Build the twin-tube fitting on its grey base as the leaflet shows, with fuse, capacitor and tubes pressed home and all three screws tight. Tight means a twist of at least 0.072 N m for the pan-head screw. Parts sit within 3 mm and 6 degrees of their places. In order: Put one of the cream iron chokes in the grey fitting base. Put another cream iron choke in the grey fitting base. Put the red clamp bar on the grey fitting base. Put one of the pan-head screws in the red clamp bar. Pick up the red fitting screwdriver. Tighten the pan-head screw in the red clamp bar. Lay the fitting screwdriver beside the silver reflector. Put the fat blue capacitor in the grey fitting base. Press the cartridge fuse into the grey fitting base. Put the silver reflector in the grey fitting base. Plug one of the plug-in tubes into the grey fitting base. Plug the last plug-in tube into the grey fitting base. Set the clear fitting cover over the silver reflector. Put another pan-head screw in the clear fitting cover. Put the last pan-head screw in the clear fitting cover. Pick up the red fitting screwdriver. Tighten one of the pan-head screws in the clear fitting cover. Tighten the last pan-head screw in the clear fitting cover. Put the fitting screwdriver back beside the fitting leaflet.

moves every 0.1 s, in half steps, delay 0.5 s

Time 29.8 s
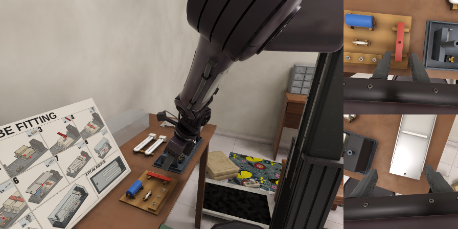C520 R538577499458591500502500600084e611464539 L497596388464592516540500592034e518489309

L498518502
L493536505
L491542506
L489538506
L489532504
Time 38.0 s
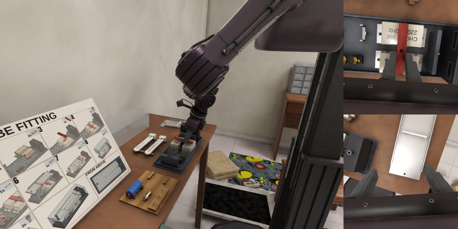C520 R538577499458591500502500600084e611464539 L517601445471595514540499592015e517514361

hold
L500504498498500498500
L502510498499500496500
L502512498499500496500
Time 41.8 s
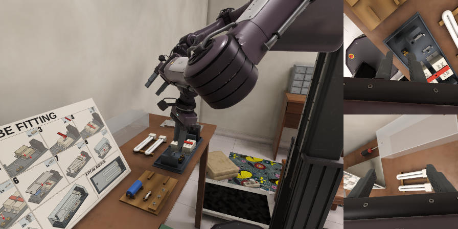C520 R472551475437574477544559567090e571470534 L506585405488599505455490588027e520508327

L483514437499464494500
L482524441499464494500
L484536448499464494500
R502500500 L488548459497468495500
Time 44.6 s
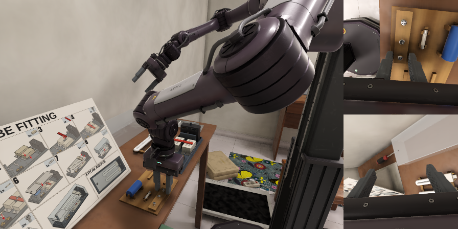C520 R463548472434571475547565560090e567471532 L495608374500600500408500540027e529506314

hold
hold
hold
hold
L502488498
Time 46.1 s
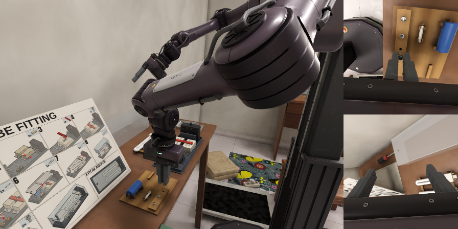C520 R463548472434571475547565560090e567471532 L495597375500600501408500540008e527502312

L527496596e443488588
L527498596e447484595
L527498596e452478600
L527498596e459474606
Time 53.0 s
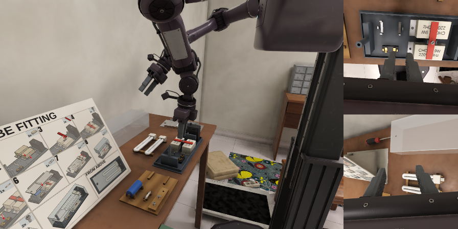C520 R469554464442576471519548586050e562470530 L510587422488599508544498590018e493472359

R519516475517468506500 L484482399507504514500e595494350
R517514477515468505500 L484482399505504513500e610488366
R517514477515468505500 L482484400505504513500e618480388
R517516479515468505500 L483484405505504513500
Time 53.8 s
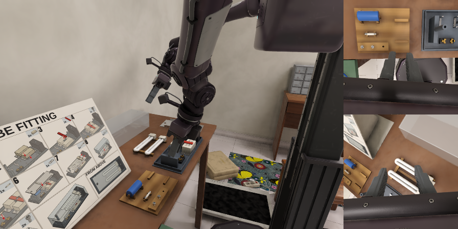C520 R475561453452581466471523593048e554469525 L502579378471594518549499587018e523470297

R519516479511468506500 L552488468
R519514477511466506500 L548488473
R519514477511466506500 L532494484
R517514479511466506500
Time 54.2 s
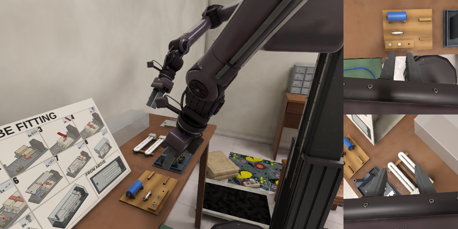C520 R478565449457583464451512586048e551468523 L499576362465591522551499586018e539464288

R515516479509466508500 L502500502
R515516479509466508500
R519516479509466508500
R518512481507470508500
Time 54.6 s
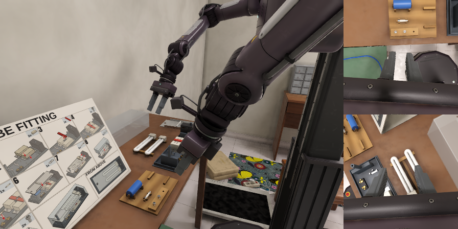C520 R482569443464584461427500568048e546467519 L509574354464590522551500586018e553459283

R513508488505482505500
R505500497502494502500
hold
hold
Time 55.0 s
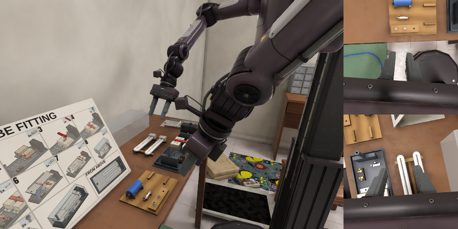C520 R484572438469585458414493550048e543467516 L509574353464591522551500586018e553459283

hold
R504500501
hold
L504500503
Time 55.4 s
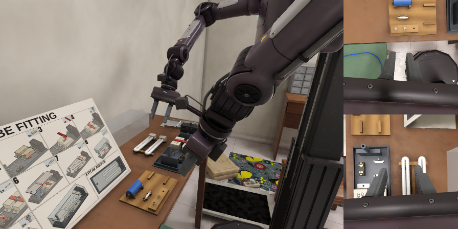C520 R487574435472586457407488536048e541467513 L509574353464591522551500586018e553459283

hold
L504498503
hold
hold
B503501500
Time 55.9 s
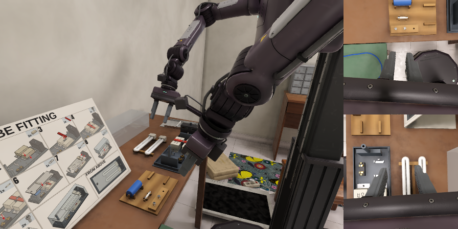C520 R487574435472586457408488536048e541467513 L509574353464591522551500586018e553459283

B511505500
B521510500
B531515500
B539519499
B544521499
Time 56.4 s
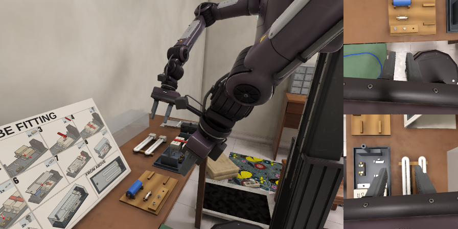C520 R487574435472586457408488536048e541467513 L509574354464591522551500586018e552459283

B544520500
B541519500
B535516500
B526512499
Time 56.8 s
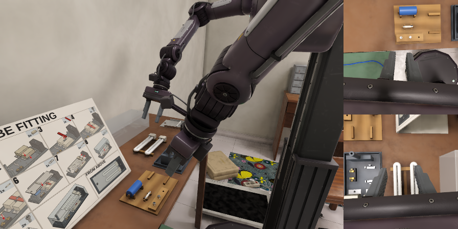C520 R473574433471586457408487536048e527467511 L495574352463590522551500586018e538459281

B515507500
hold
B501501500
hold
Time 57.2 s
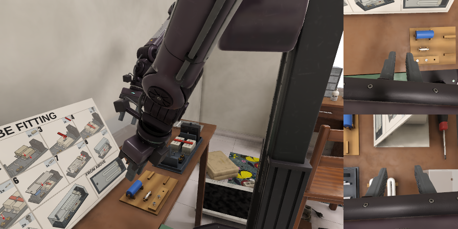C520 R454575430472586457408488536048e511467508 L476574349464591522552499586018e522459279

B502501500
B503501500
B505502500
B505503500
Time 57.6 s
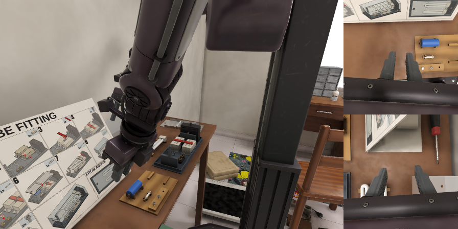C520 R449574429472586457408488536048e503467508 L471574348464591522551500586018e514459277

B506503500
B506503500
B506503500
B507503500
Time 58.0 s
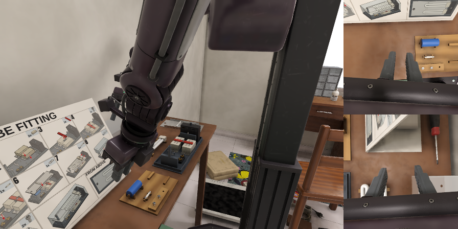C520 R447574429472586457408488536048e502467507 L469574348464591522552500586018e513459277

B508503500
B508504500
B508504500
B509504500
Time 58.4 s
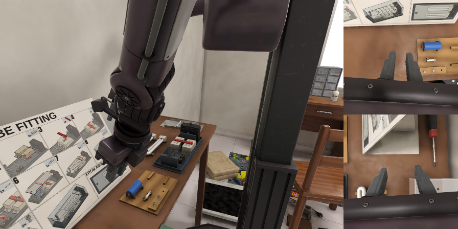C520 R444574429472586457408488536048e498467506 L466574347464591522552500586018e509459276

B510504500
B510505499
B509505499
B509504500
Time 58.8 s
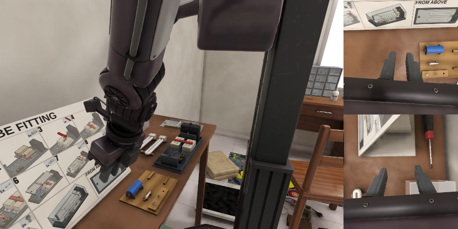C520 R440574428472586457408488536048e495467506 L462574346464591522552500586018e505459276

B509504500
B510505500
B509505500
B509504500
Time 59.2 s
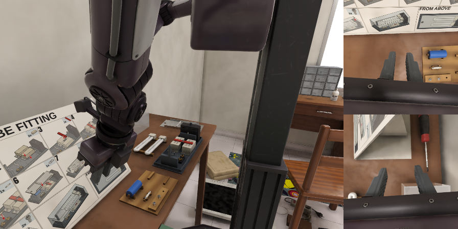C520 R435574428472586457408488536048e490467505 L457574346464591522552500586018e501459275

B509504500
B509504500
B508503500
B507503500
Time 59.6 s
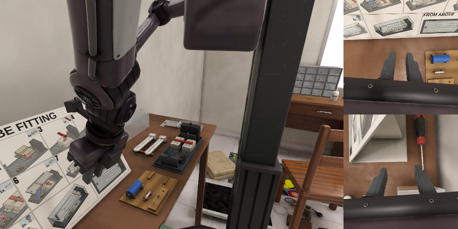C520 R431574427472586457408488536048e485467504 L453574345464591522552500586018e496459274

B506503500
B506503500
B506503500
B505503500
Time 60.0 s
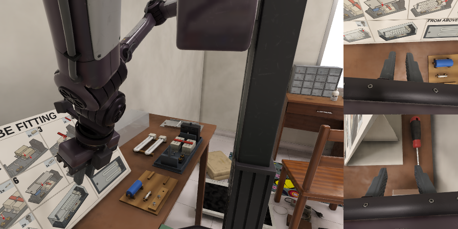C520 R427574426472586457408488536048e481467504 L449574344464591522552500586018e492459274

B504502500
B503501500
R504498503 B502501500
B502501500
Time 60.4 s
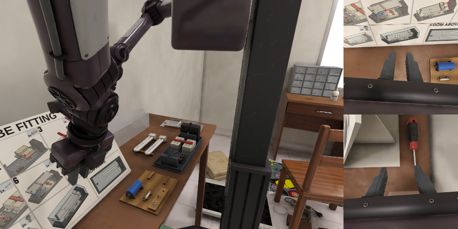C520 R424574426472586457408488536048e478467503 L446574344464591522552500586018e489459273

hold
hold
hold
hold
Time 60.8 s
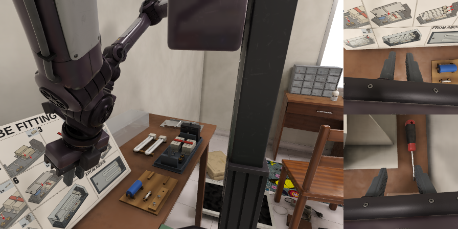C520 R422574425472586457408488536048e477467503 L444574344464591522552500586018e488459273

hold
hold
hold
hold
hold
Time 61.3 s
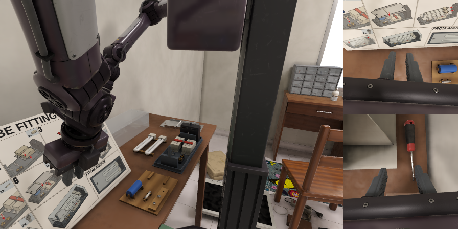C520 R422574426472586457408488536048e476467503 L444574344464591522552500586018e487459273

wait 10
R480508490
R456522476
R443536468
R442546465
R455560472
R471572484
R482572488
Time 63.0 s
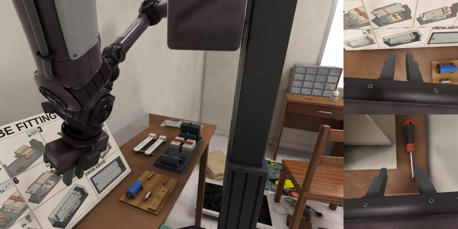C520 R420575425472586457408487536048e475468501 L444574344464591522552500586018e487459273

R490562488
R495534493
R500510500
hold
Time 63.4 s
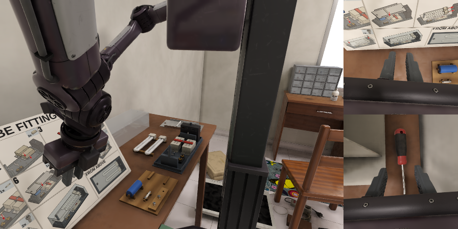C520 R407588417472586457408488536048e468480485 L444574343464591522552500586018e487459273

R504498503
hold
hold
R504498503
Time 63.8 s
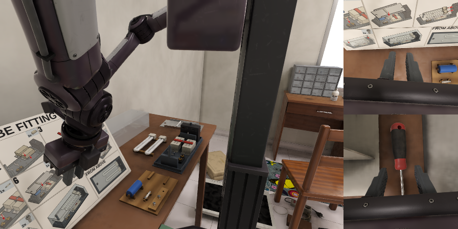C520 R404599415472586457408488536048e468487478 L444574344464591522552500586018e487459273

R503498505
hold
hold
hold
R500512492500498500500
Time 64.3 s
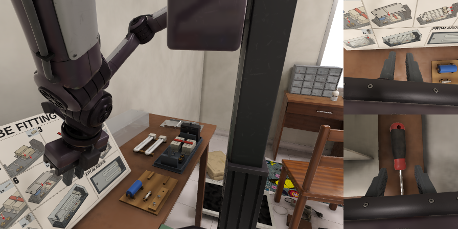C520 R404599415472586457408488536048e468487478 L444574344464591522552500586018e487459273

R495528485
R493536482
R491536484
R493530484
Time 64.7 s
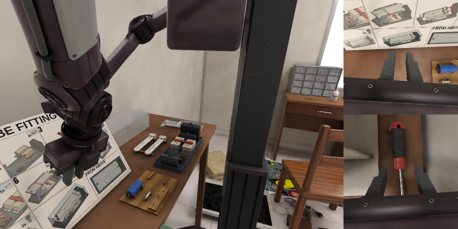C520 R404599415472586457408488536048e468487479 L444574344464591522552500586018e487459273

R496520489
R501510496
hold
hold
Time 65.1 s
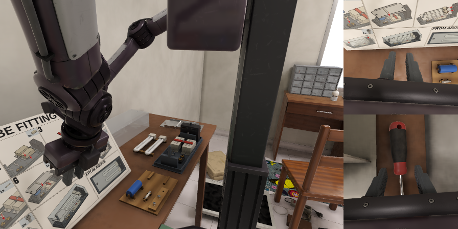C520 R402606412472586457407488535048e468492472 L444574344464591522552500586018e487459273

R502498502500500500469
hold
R504498501
hold
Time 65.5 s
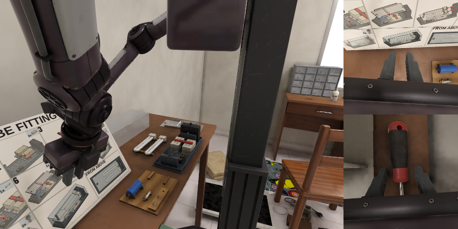C520 R401610410472586457407488535048e470497465 L444574344464591522552500586018e487459273

hold
hold
hold
hold
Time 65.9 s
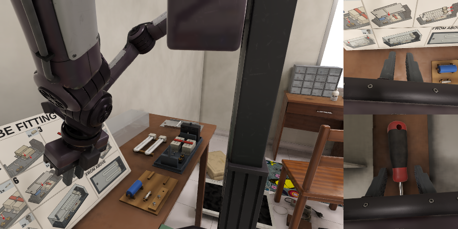C520 R401610410472586457407488535035e470497465 L444574344464591522552500586018e487459273

R504466501
R507434504
R511416515
R522410521
R532412531
R544422544
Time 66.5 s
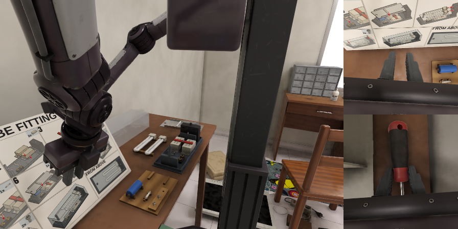C520 R401610410472586457407488535027e470497465 L444574344464591522552500586018e487459273

R554432552
R559440557
R561446560
R563450562
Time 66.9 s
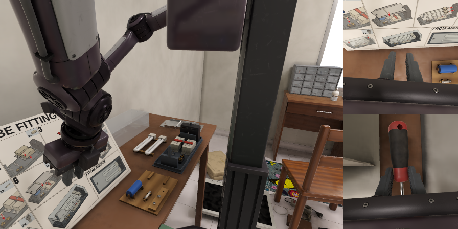C520 R404591413472586457407487536027e468480484 L444574344464591522552500586018e487459273

R563452562
R563452562e568478565
R563452562e580484566
R561454562e580482556
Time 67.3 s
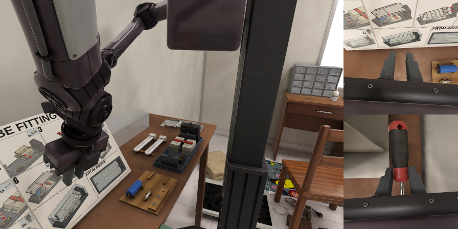C520 R416576425472586457407487536027e476468502 L444574344464591522552500586018e487459273

R554460554
R544466542
R526482524
R509494508
